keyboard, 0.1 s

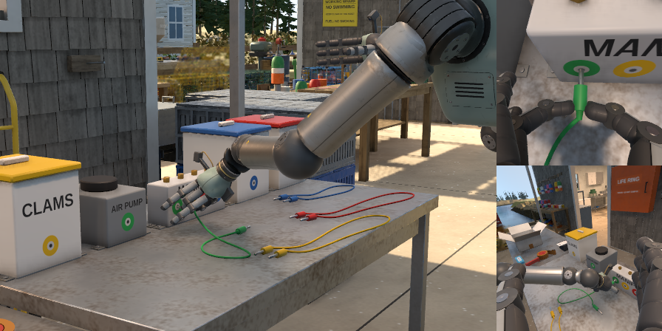R 217 39 1826, -93 7 -36, -35 5 93, 126, tips 0 -75 145, 23 74 147, 0 74 147, -23 74 147. L -148 441 1824, -62 72 30, 54 13 83, 10, tips 0 15 129, 23 -79 145, 0 -12 131, -23 -79 145. Base. Camera 1286, 0 17 98, 100 0 0

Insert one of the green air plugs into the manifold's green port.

L> d2 f1 s2 x10 index 0 -2 -2 ring 0 -2 -2
